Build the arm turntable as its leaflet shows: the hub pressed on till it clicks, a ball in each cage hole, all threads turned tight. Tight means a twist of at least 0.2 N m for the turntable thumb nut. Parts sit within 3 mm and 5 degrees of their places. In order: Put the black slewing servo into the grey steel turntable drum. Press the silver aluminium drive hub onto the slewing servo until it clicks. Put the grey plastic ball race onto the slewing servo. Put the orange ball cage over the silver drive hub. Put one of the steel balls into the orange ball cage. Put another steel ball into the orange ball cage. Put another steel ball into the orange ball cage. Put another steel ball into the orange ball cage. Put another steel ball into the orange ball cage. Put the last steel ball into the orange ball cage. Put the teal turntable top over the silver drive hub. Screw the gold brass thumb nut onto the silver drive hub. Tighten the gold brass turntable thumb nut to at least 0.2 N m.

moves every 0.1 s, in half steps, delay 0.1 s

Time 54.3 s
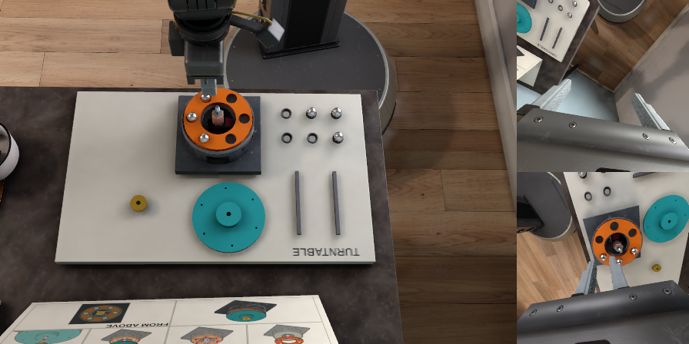C570 R488672351500600499503499400024e436579345 L593619325500600500592500539110e613528388

R599550503
R595552505e613536453
R595552508e612540463
R591550509e601542472
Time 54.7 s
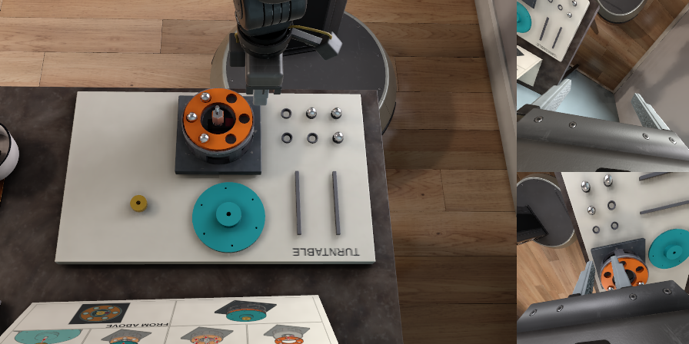C570 R508682351499600500503500400030e460587335 L593620324500600500592500539110e613529388

R586548508e596540481
R567542503
R544536500
R520524502
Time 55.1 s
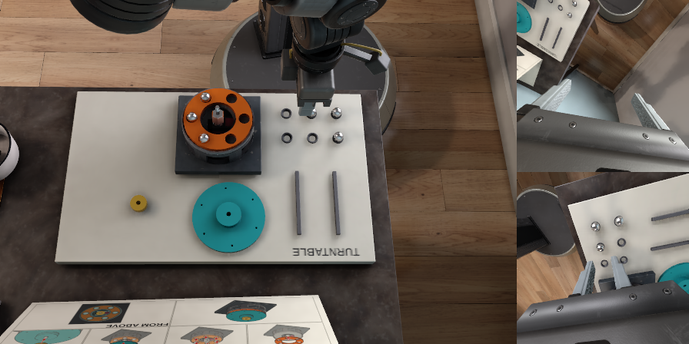C570 R525691353499600500503500400030e476595332 L593620325500600500592500539110e613528388

R506510503
R500502500
hold
hold
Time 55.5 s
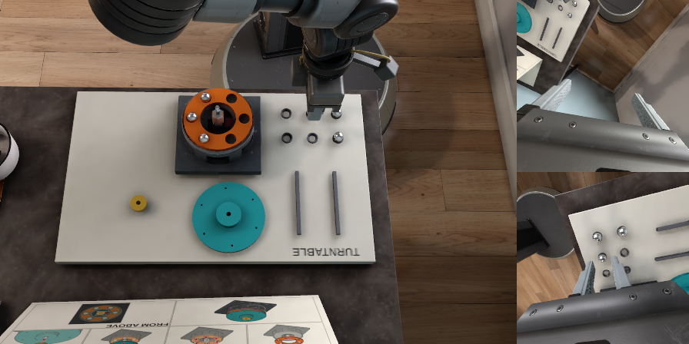C570 R526694353500600500503500400030e477596332 L593620325500600500592500539110e613528388

R500510500
R500522503
R499526504
R500522503
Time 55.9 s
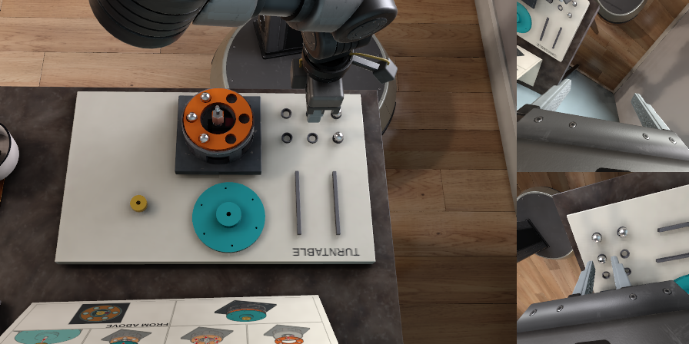C570 R526696353500600500503500400030e477598332 L593620325500600500592500539110e613528388

R500514500
hold
hold
R500500500500500500470
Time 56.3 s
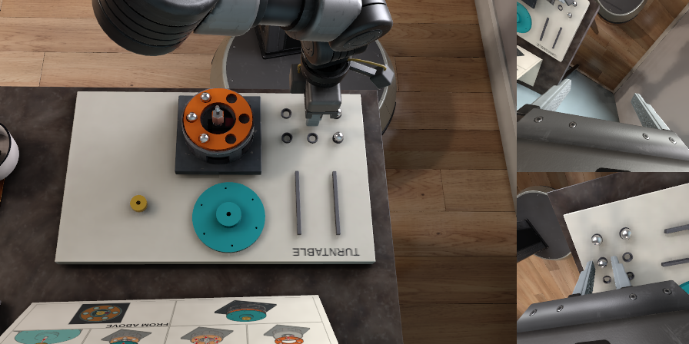C570 R526699353500600500503500400030e477601332 L593620325500600500592500539110e613528388

hold
hold
hold
R500496500
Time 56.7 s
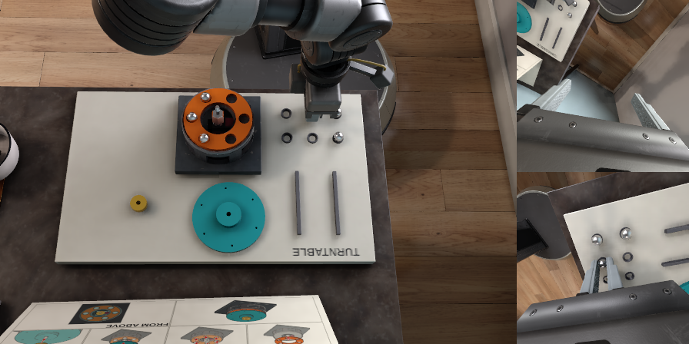C570 R526699353500600500503500400014e477601332 L593620325500600500592500539110e613528388

R499480499
R494460497
R477440486
R457430476
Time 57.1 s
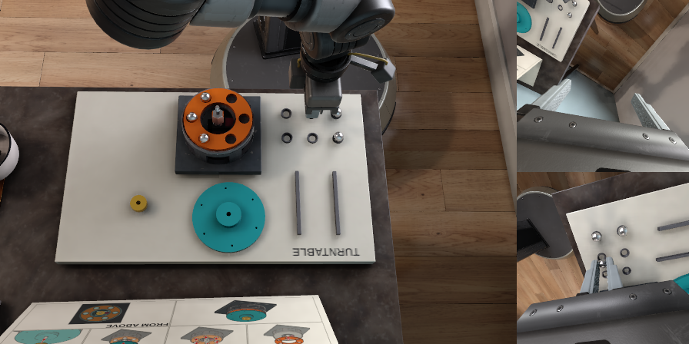C570 R524692352500600500503500400014e474595332 L593620325500600500592500539110e613528388

R435438460
R420452451
R411462446e400462529
R411464446
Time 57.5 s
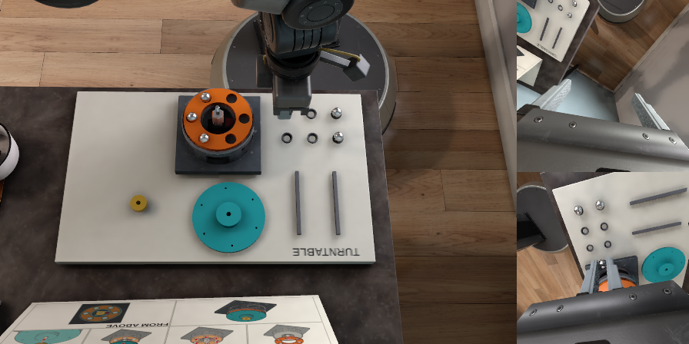C570 R509681342500600500503500400014e455585336 L593620325500600500592500539110e613528388

R417468448
R430480458
R453510471
R478538485
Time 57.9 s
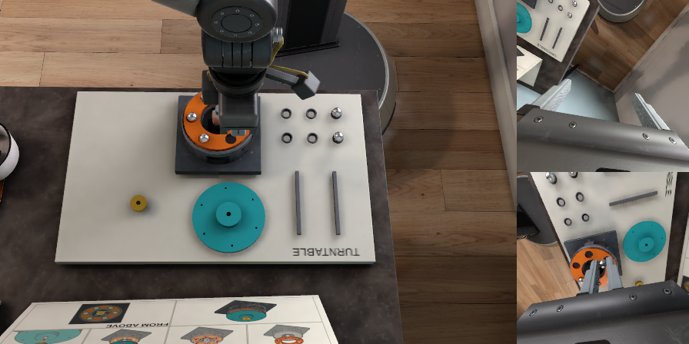C570 R494677334500600500503500400014e440583343 L593619325500600500592500539110e613528388

R494544494
R500532500
R501516501
hold
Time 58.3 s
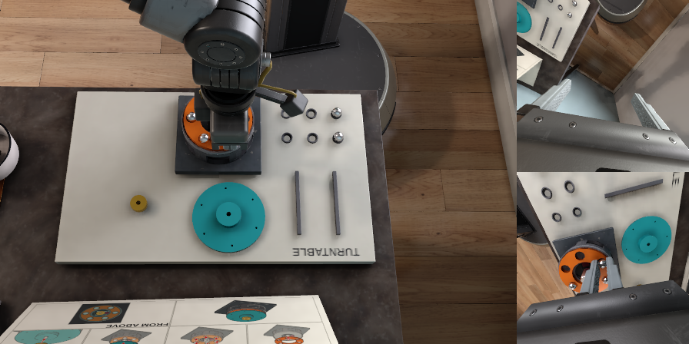C570 R493684333500600500503500400014e440587342 L593620325500600500592500539110e613528388

hold
hold
hold
R500500500500500500510
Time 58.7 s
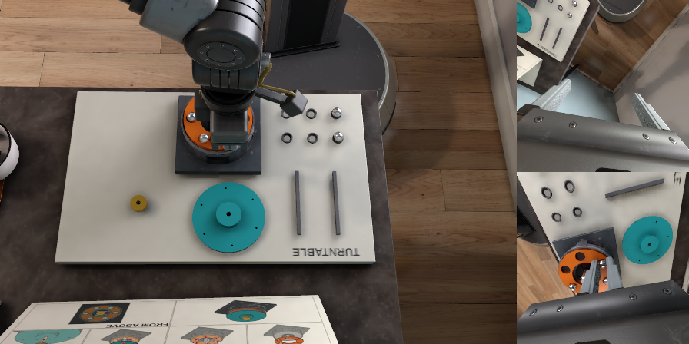C570 R493684333500600500503500400014e440587342 L593620325500600500592500539110e613528388

hold
hold
hold
R500488500
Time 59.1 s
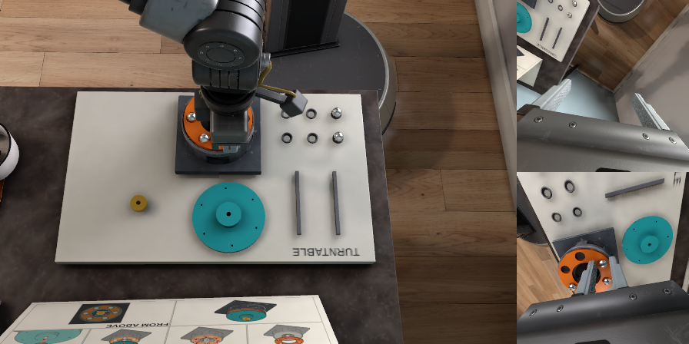C570 R493684333500600500503500400024e440587342 L593620325500600500592500539110e613528388

R500468500
R521464504
R554478513e546480481
R584502516500500500506e581494467
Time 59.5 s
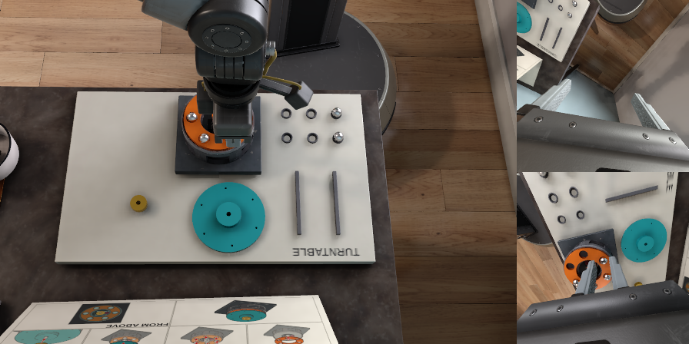C570 R496679334500600500503500400024e440584342 L592620325500600500592500539110e613528388

R599522520
R605536520
R607540522
R602538520
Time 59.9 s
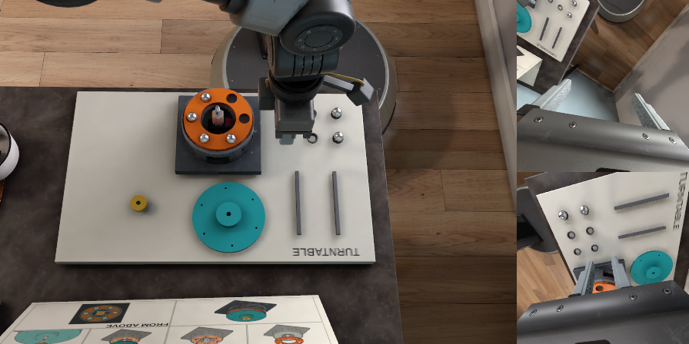C570 R516684337500600500503500400030e460586335 L593620325500600500592500539110e613529388

R599536520
R581532516
R551530510
R523522505
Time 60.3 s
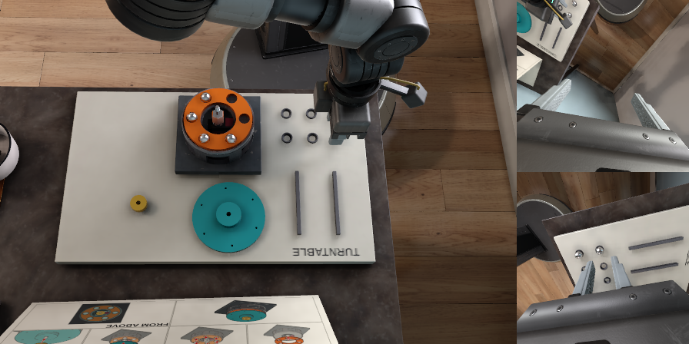C570 R536692341500600500503500400030e483595332 L593620325500600500592500539110e613529388

R506512503
hold
hold
hold
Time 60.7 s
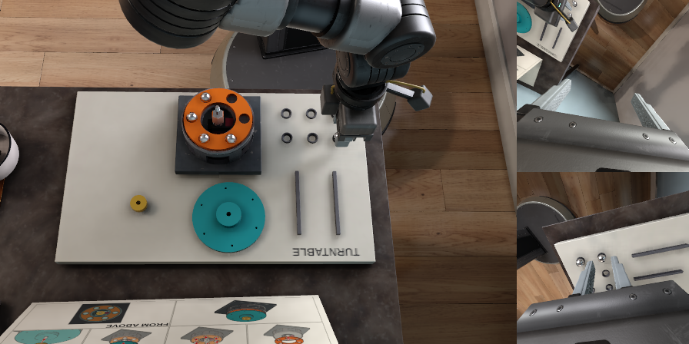C570 R537694342500600500503500400030e484596332 L593620325500600500592500539110e613529388

R500510503
R499520504
R499526504
R501524501e510512501
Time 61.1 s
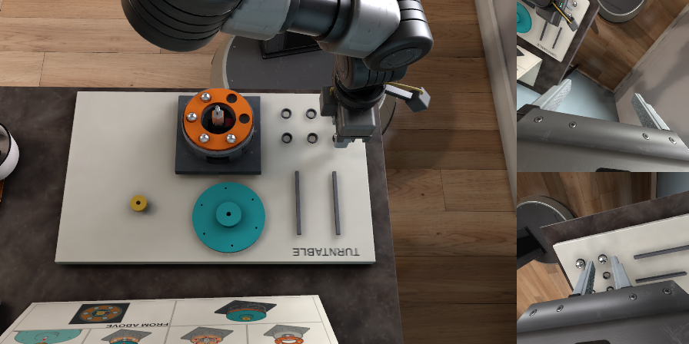C570 R537696342500600500503500400030e484598332 L593620325500600500592500539110e613529388

hold
R500504500
hold
R499500501500500500470
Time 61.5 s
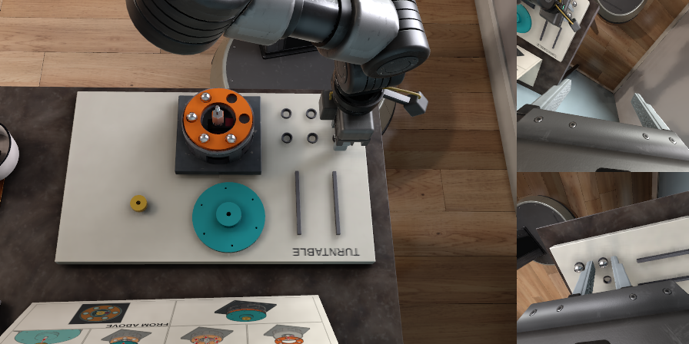C570 R537699342500600500503500400030e485599332 L593620325500600500592500539110e613528388

R500500500
hold
hold
R500496500
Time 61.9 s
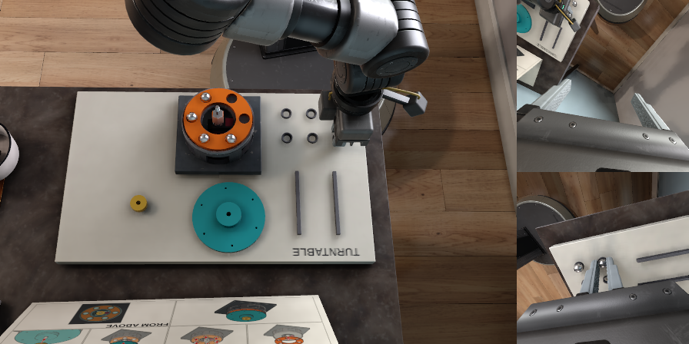C570 R537699342500600500503500400014e485599332 L593620325500600500592500539110e613528388

R499480501
R493458502
R470440505
R444434513
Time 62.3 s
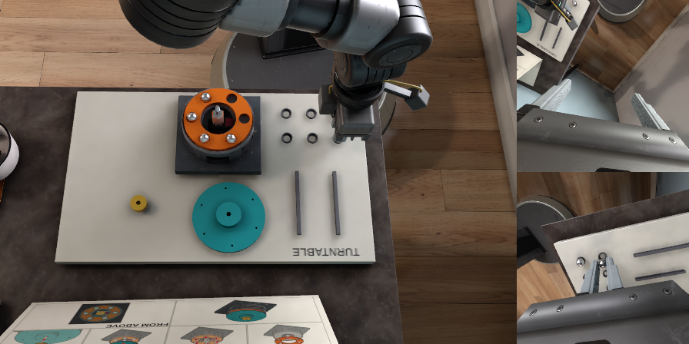C570 R536693342500600500503500400014e484596332 L593620325500600500592500539110e613528388

R416444516
R397460518
R392470521
R392472521e396472528
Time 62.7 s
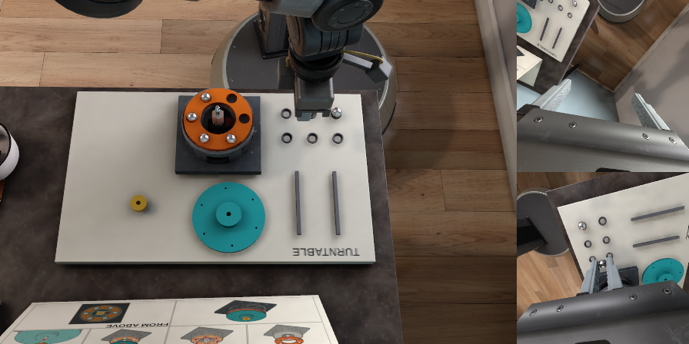C570 R515682346500600499503499400014e461587334 L593620325500600500592500539110e613528388

R394472521
R403476518
R427502513
R456528508
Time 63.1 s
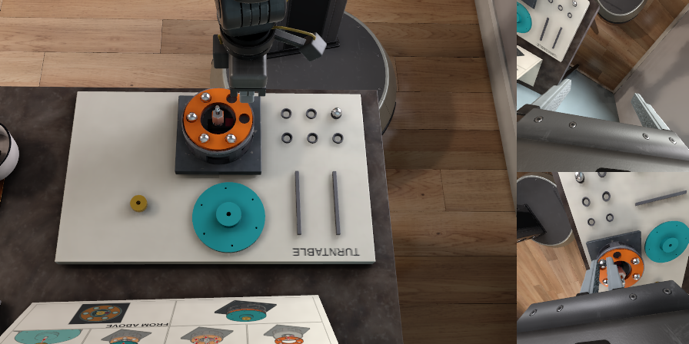C570 R495678350500600499503499400014e441584342 L593619325500600500592500539110e613528388

R483536503
R497528500
R500516500
hold
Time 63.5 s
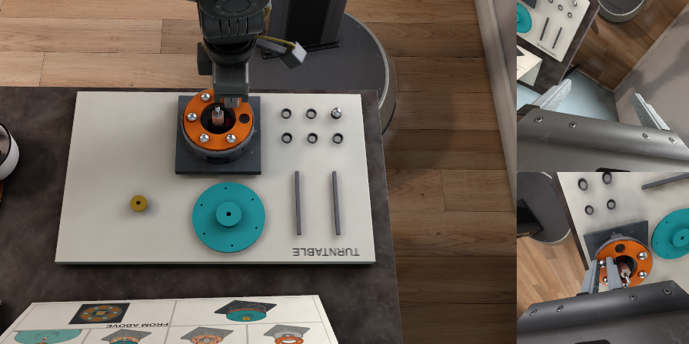C570 R493684350500600500503500400014e439589342 L593620325500600500592500539110e613528388

hold
hold
hold
R501500501500500500510
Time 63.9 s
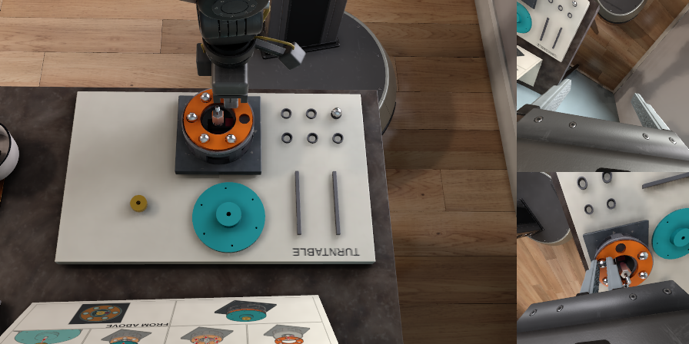C570 R493684350500600500503500400014e439589342 L593620325500600500592500539110e613528388

hold
hold
hold
R501488499
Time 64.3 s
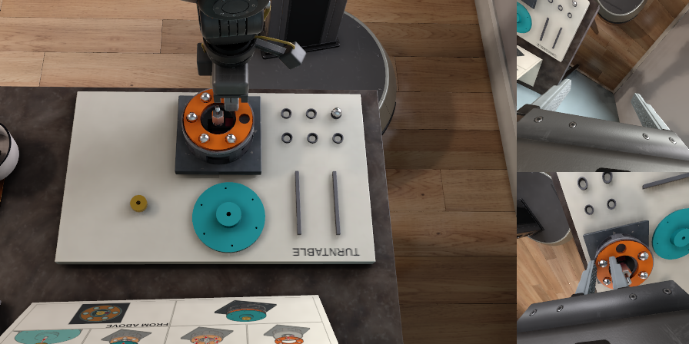C570 R493684351500600500503500400024e439589342 L593620325500600500592500539110e613528388

R504470498
R526468502
R562488504
R592508505500500500506e608498459
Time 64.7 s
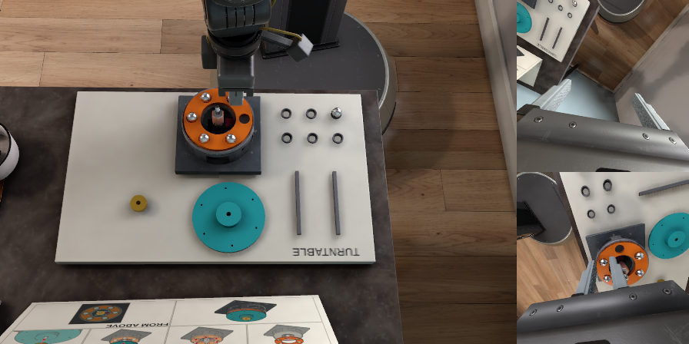C570 R496680351500600500503500400024e441585342 L592620325500600500592500539110e613528388

R606522505
R610528506
R608530509
R601530508
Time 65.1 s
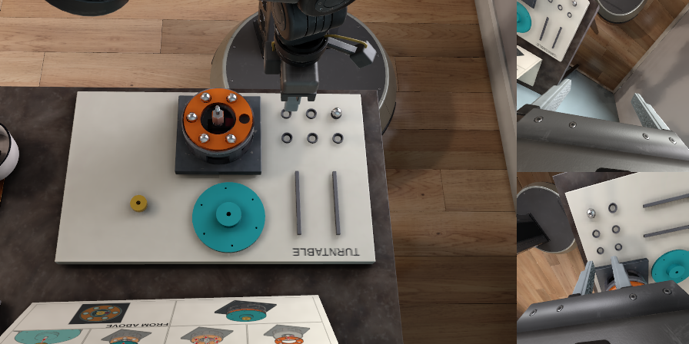C570 R521685352500600500503500400030e471589333 L593620325500600500592500539110e613528388

R594530506
R572530505
R541532503
R516526501
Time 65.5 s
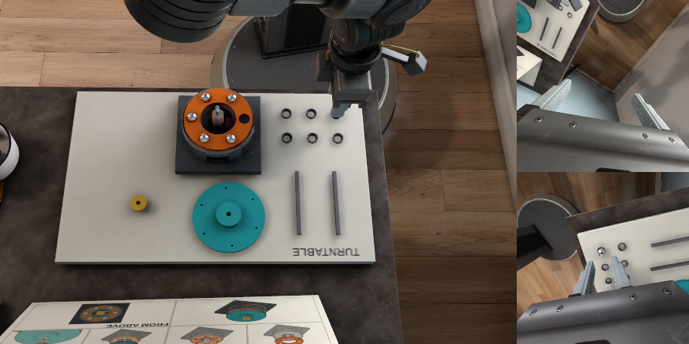C570 R536692353500600500503500400030e486596332 L593620325500600500592500539110e613528388

R503514500
hold
R500500500
hold
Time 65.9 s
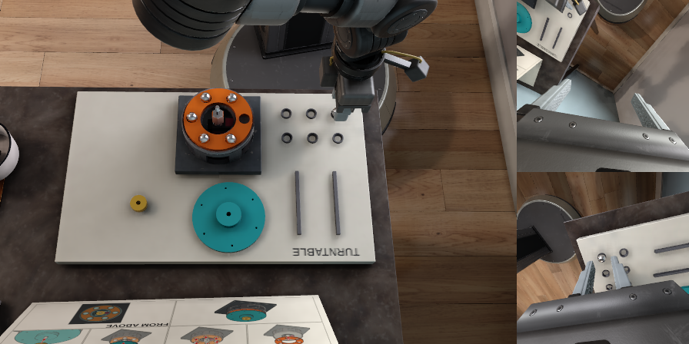C570 R537693353500600500503500400030e487597332 L593620325500600500592500539110e613528388

R500502500
R499512501
R499522504
R499526504
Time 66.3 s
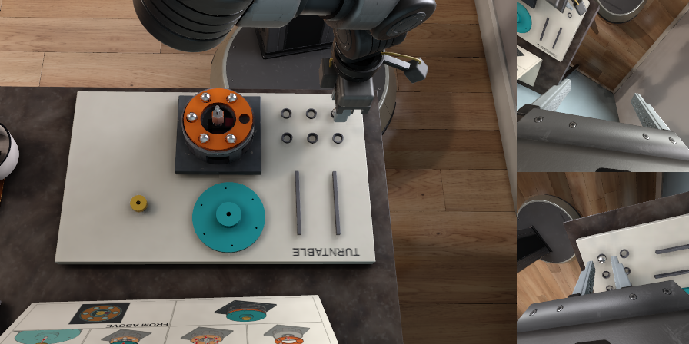C570 R537696353500600500503500400030e487599332 L593620325500600500592500539110e613528388

R499522501
R500514500e507502501
Re506494500
hold
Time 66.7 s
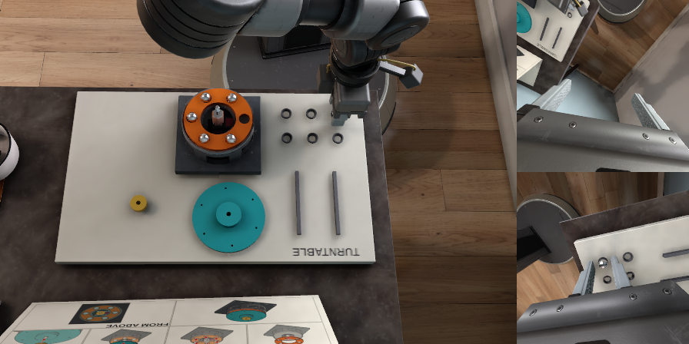C570 R537699353500600500503500400030e488600332 L593620325500600500592500539110e613528388

R499500501500498500470
hold
R500500500
hold
